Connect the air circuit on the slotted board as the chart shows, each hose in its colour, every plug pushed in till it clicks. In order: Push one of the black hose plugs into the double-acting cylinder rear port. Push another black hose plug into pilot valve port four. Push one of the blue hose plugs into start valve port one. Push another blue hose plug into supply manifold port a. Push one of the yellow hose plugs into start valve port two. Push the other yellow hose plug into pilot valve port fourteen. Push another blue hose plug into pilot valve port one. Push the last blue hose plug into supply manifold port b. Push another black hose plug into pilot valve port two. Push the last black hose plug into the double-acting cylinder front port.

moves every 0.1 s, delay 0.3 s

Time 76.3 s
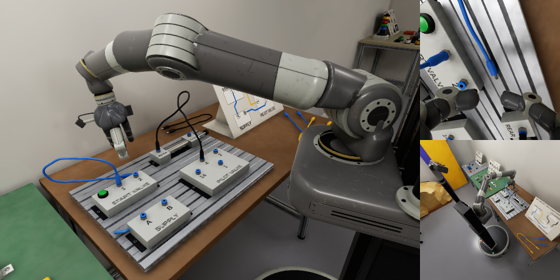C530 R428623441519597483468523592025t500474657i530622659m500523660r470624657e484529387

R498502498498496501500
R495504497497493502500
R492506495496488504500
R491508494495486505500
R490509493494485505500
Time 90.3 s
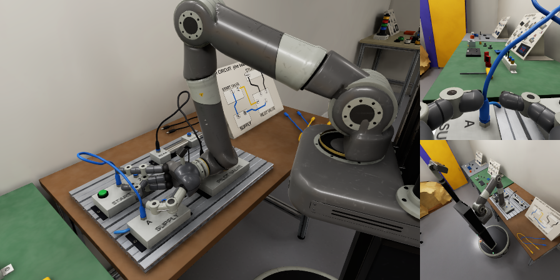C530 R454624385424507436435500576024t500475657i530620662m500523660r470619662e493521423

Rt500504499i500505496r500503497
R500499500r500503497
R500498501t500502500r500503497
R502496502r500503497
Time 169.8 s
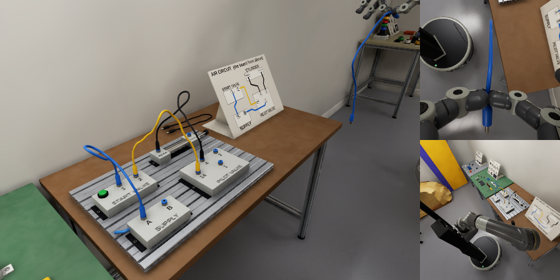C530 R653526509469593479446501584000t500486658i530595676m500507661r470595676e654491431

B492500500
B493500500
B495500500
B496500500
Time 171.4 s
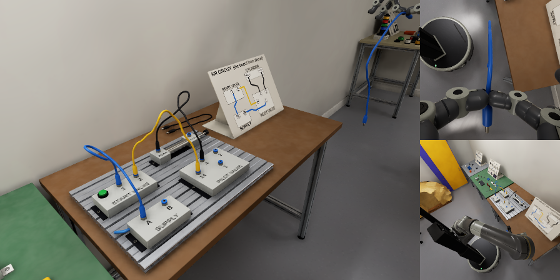C530 R660526506469593479446501584000t500486658i530595676m500507661r470595676e662491428

hold
hold
hold
hold
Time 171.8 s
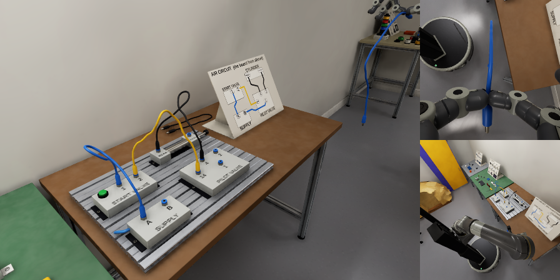C530 R660526506469593479446501584000t500486658i530595676m500507661r470595676e662491428

R500500498500502500500
R499501497500505500500
R498502495500510500500
R497504493500515500500
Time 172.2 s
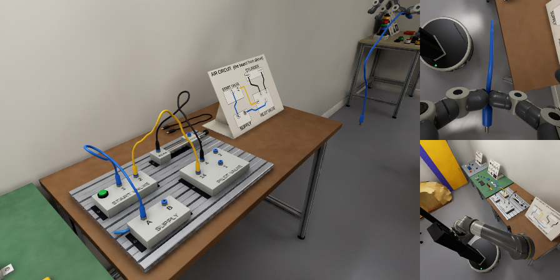C530 R660526506469593479446501584000t500486658i530595676m500507661r470595676e661490427

R496505490500520501500
R495505489501523501500
R495505489501525501500
R493505489500526501500
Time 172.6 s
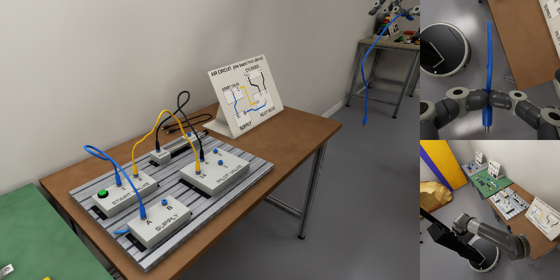C530 R659528503465593485462501593000t500486658i530595676m500507661r470595676e658482418

R492505490500526501500
R492505492501526502500
R491505493501526503500
R489505494501526503500
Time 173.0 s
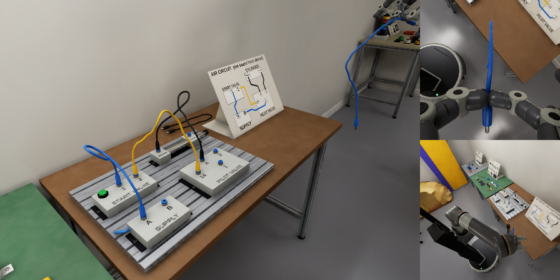C530 R656530499461592499500501600000t500486658i530595676m500507661r470595676e653472404

R487504496502525503500
R485503498503525504500
R483503501504525505500
R480502503505524505500
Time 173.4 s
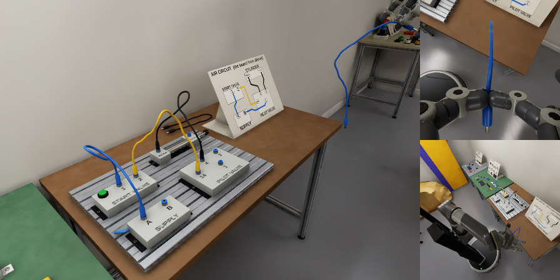C530 R652533497460590516539501592000t500486658i530595676m500507661r470595676e649465390

R475501506507523506500
R470500508509522507500
R465498512511521507500
R459496515513519507500
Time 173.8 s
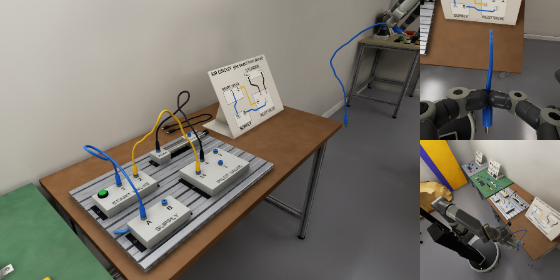C530 R642534499463584539573500568000t500486658i530595676m500507661r470595676e647462376

R452494515515516508500
R448493513517513508500
R445492508518510507500
R445492503517508506500
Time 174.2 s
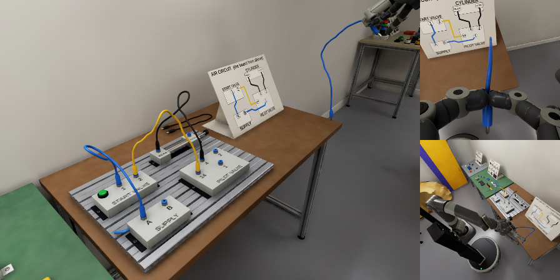C530 R627533505468573560589500546000t500486658i530595676m500507661r470595676e647460365

R457494498513505505500
R471496495509502503500
R478497494507501502500
R478496494506501501500
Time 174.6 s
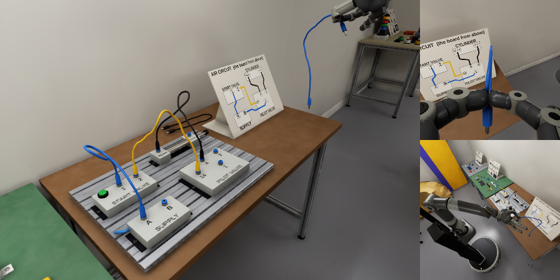C530 R603530508472551581595501532000t500487658i530595676m500507661r470595676e646460362

R478496494505501501500e492500497
R472497489506502502500e493500496
R458498479509502503500
R449500471510502503500
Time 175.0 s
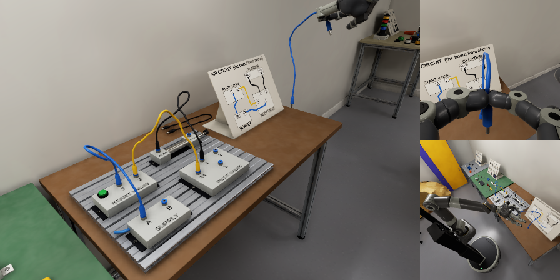C530 R594528505473543586595500531000t500487658i530595676m500507661r470595676e645460360

R450501467509501502500
R455505465507500502500
R458509463505499502500
R460512462504499501500
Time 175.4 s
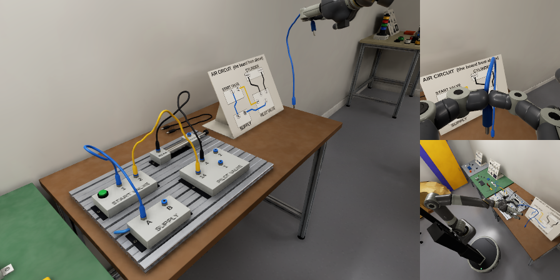C530 R574528494474531591596500528000t500487658i530595676m500507661r470595676e643460359

R463516462503498501500
R468523466502497501500
R474530471502497500500
R481537479502498500500
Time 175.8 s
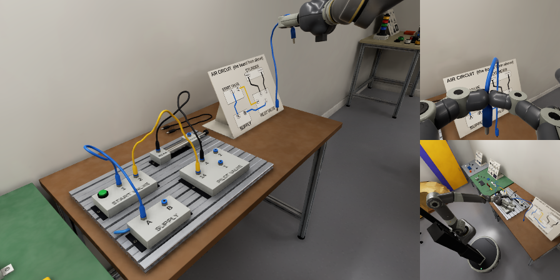C530 R557533477472524593596500529000t500487658i530595676m500507661r470595676e640460362

R487543486502498501500
R490545491503498502500e473513547
R489546493504499502500
R485544492503499501500
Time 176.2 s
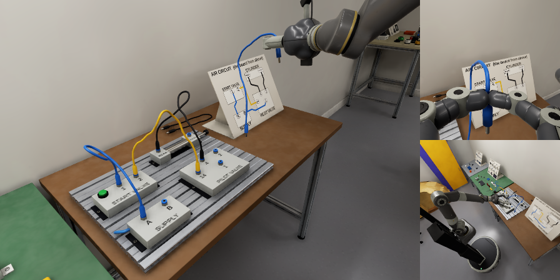C530 R548549467469522592595500532000t500487658i530595676m500507661r470595676e631463374

R478541487503498501500
R473536483503498502500
R467534481503497501500
R465533480503497501500e457535521
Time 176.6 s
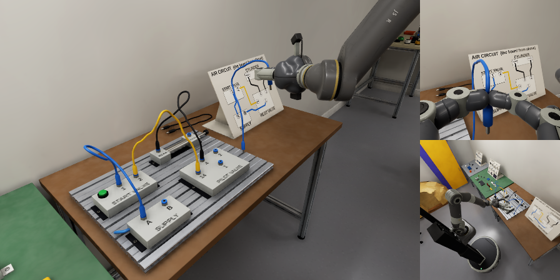C530 R542566464467517593594500534000t500487658i530595676m500507661r470595676e616473395

R464531478503497501500e458536516
R464531478503497501500
R465532479503497501500
R467531482502497501500
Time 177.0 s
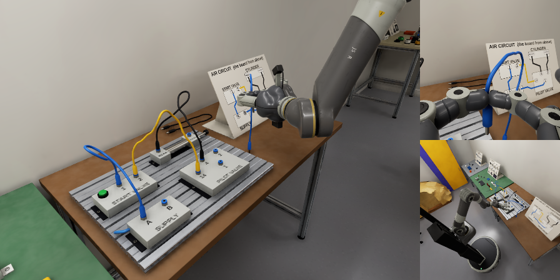C530 R527582455463513592593500537000t500487658i530595676m500507661r470595676e596488404

R470529487502498501500
R476528494501498501500e477533504
R481527501e484529507
R488523506500499500500e489523506
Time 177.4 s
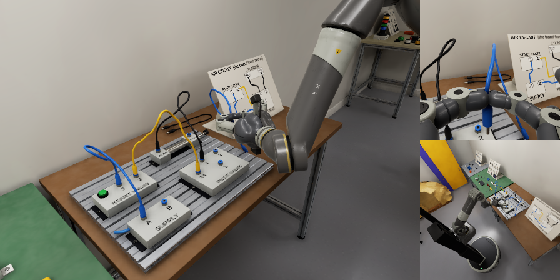C530 R512595446459508591591500541000t500487658i530595676m500507661r470595676e579504404

R492518508
R496513508500499500500
R498507506
R499504503
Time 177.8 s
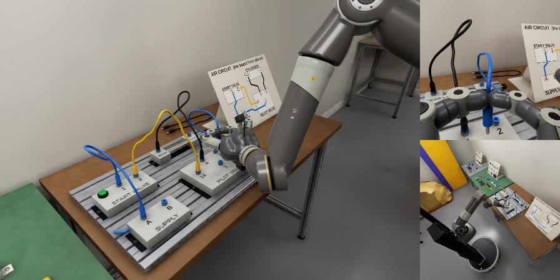C530 R504607447458507591591500542000t500487658i530595676m500507661r470595676e574515407

hold
hold
hold
hold
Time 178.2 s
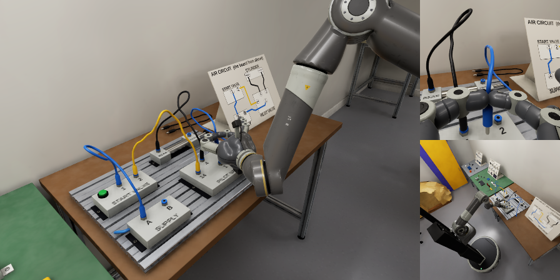C530 R503610449458507590591500542000t500487658i530595676m500507661r470595676e573517408

hold
hold
R502503498
R504506495
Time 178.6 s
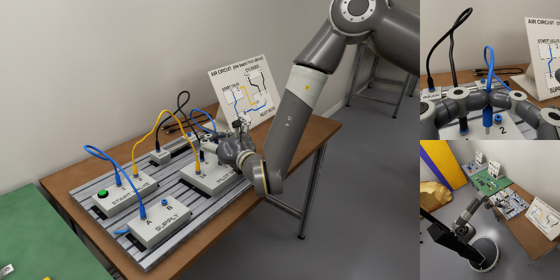C530 R503610449458507590591500542000t500487658i530595676m500507661r470595676e573517408

R506510493
R508513493
R506513495
R502510499
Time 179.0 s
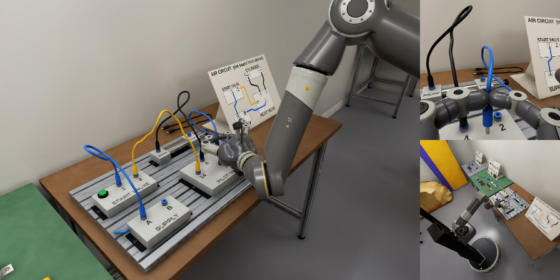C530 R504611448458507590590500543000t500487658i530595676m500507661r470595676e572519407

R500508502
R499506503e500506505
R498504503
R499503502
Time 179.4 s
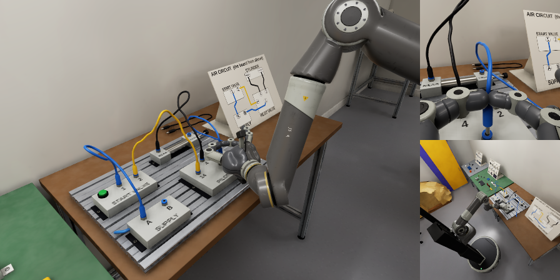C530 R506617446458507590591500542000t500487658i530595676m500507661r470595676e570522407

R500502499
R502500497
R503500495
R504501493
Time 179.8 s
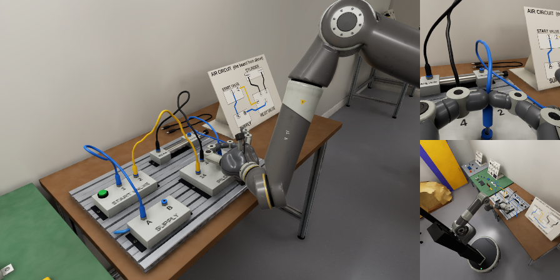C530 R506619447458507590591500542000t500487658i530595676m500507661r470595676e570524408

R503502494
R502502497
hold
R501501499
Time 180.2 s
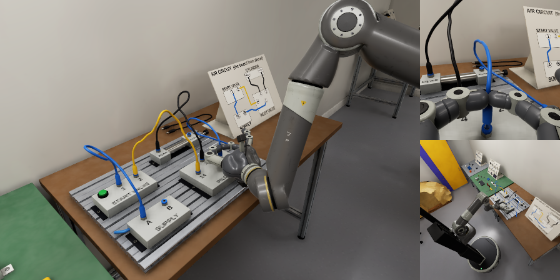C530 R507619445458507590590500543000t500487658i530595676m500507661r470595676e569524407

hold
R500501500
hold
hold
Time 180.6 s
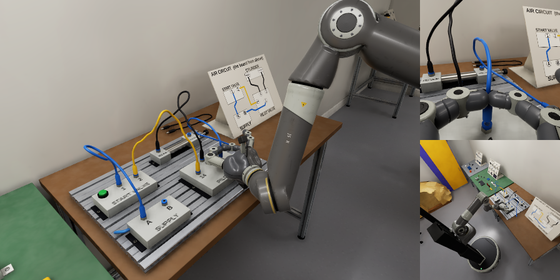C530 R507619444458507590591500542000t500487658i530595676m500507661r470595676e569524406

hold
hold
R500502500499500499500
R500504500497500499500
R501506500496500499500
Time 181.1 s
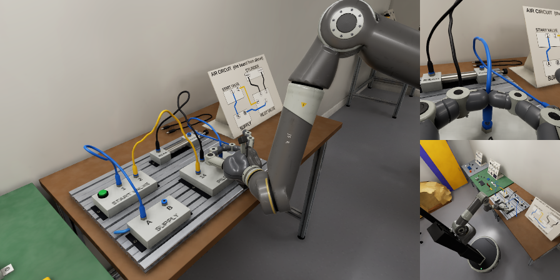C530 R507619444458507590591500542000t500487658i530595676m500507661r470595676e569524406

R501508501497500498500
R500508500
R500510500
R501510500
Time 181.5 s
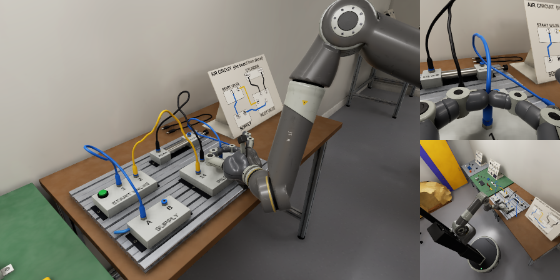C530 R507621445458512590591500542000t500487658i530595676m500507661r470595676e570523407

R501510500
hold
R501507499
hold
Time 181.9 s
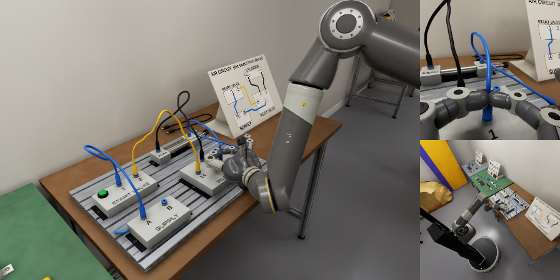C530 R507623445458511590590500543000t500487658i530595676m500507661r470595676e569525407

hold
R499501500500500500500
hold
R500502500
R500502500
R499500500
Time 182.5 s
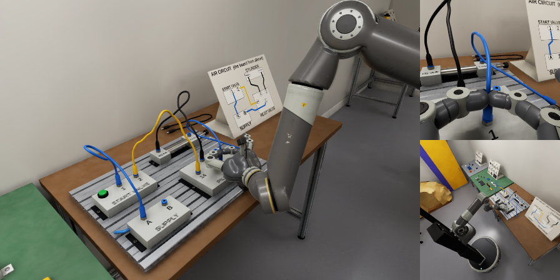C530 R507622445458511590590501543000t500487658i530595676m500507661r470595676e569525407

hold
R500501500
hold
R500500500
